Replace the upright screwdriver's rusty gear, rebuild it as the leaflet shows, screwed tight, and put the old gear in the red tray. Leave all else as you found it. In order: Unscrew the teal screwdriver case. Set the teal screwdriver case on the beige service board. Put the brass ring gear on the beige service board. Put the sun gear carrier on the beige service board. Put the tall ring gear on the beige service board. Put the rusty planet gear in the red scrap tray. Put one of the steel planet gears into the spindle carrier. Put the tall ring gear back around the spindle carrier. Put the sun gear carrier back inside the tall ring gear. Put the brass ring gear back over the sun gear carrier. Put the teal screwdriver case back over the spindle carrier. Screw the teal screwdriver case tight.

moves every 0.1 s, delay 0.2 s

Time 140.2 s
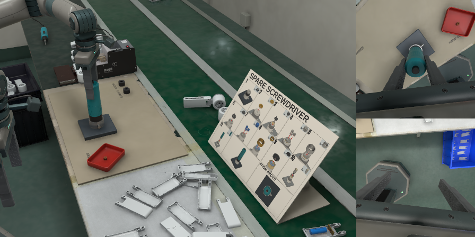C534 R401671427500600500521500402128e386624347 L420688561500600500482500402047e361626622

L498500500500571500500
L498500501500571500500
L499500501500570500500e503505498
L499500501501570500500
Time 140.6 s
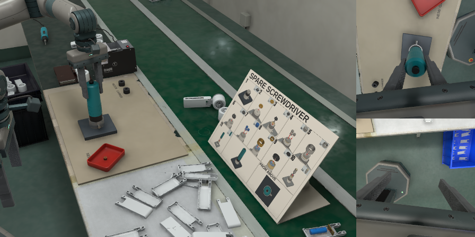C534 R401671427500600500521500402128e386625347 L420688561500600500413500450047e361627622

L499500501501570500500
L499500501501571500500
L499500501501568500500e502501498
L499500501501553500500
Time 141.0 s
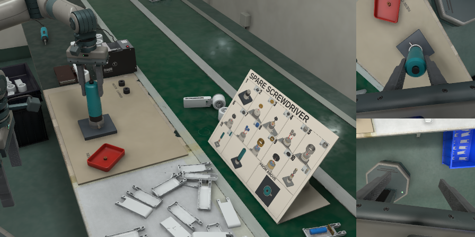C534 R401671427500600500521500402128e386624347 L420689561500600500401500515047e362628622

L499500501501536500500
L499499501501523500500
L499499501501517500500
L499499501501514500500
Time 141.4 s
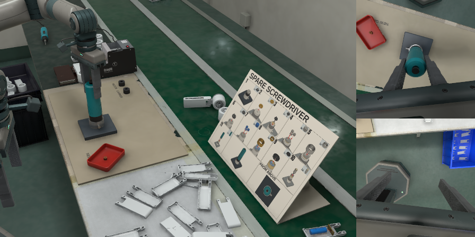C534 R401671427500600500521500402128e386625347 L420689561500600500428500570047e362629622

L499499501500513500500
L499499501500513500500
L499499501501514500500
L499499501501514500500
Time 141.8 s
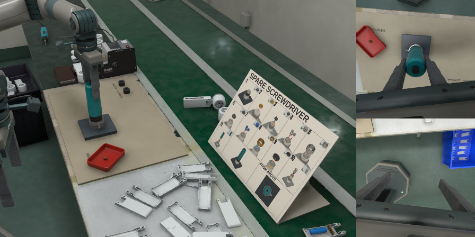C534 R401671427500600500521500402128e386625347 L420689561500600500441500581047e362629622

L499499501500513500500
L499499501500511500500
L499499500500508500500
L499499500501507500500
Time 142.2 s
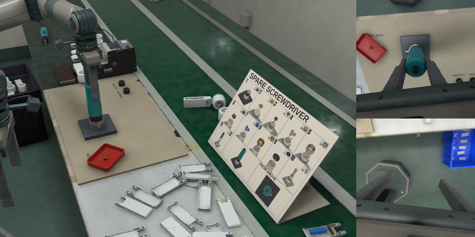C534 R401671427500600500521500402128e386625347 L420689561500600500454500589047e362630622

L499499500500506500500
L499499501500506500500
L499499501500505500500
L499499501500506500500
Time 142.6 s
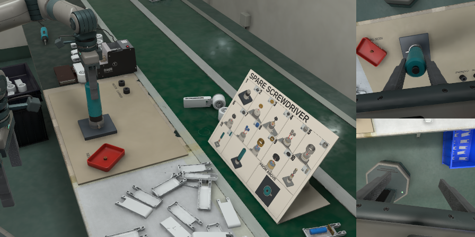C534 R401671427500600500521500402128e386625347 L420689561500600500459500591047e362630622

L499499500500500500500
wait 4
L499499500500500500523
hold
hold
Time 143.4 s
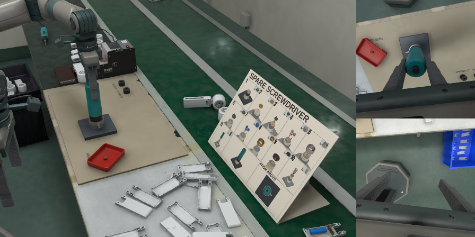C534 R401671427500600500521500402128e386625347 L420689561500600500460500592047e362630622

hold
L499494501
L499481501
L499465500
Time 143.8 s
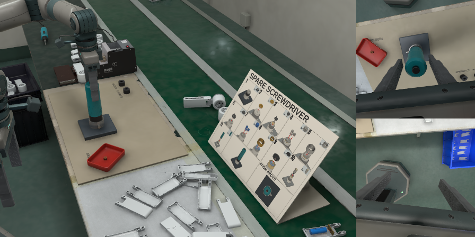C534 R401671427500600500521500402128e386625347 L420688561499600500460500592070e362630622

L498450500500498499500
L493443499500494499500
L483442499500488500500e494468500
L470448497500483500500e486460504
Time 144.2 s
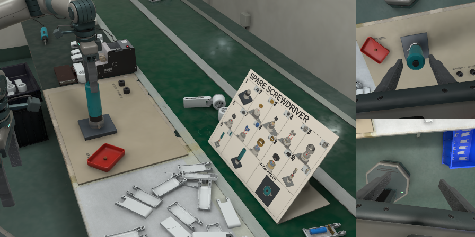C534 R401671427500600500521500402128e386625347 L420676560500600500458500591070e362623621

L456460496500482500500e478461510
L448472495500483500500e475469513
L448484495500486501500
L456492496500489501500
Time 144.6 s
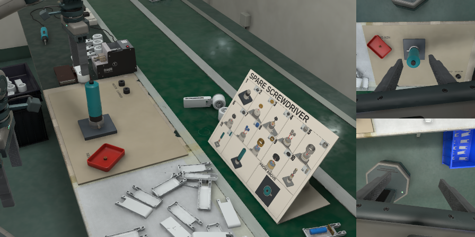C534 R401671427500600500521500402128e386625347 L409662559501600500443501582070e356612624

L471497498
hold
hold
hold
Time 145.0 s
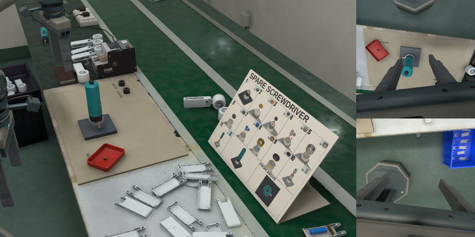C534 R401671427500600500521500402128e386625347 L398660558501600500435500576070e351609627

hold
hold
hold
hold
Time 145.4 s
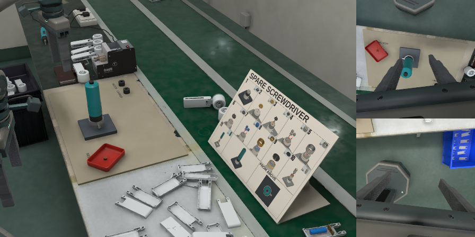C534 R401671427500600500521500402128e386625347 L398660558500600500435500576070e351609627

hold
hold
hold
hold
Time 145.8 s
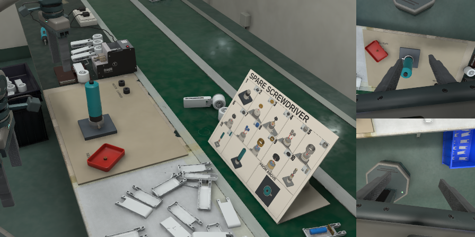C534 R401671427500600500521500402128e386625347 L398660558500600500435500576070e351609627

L499499500
done
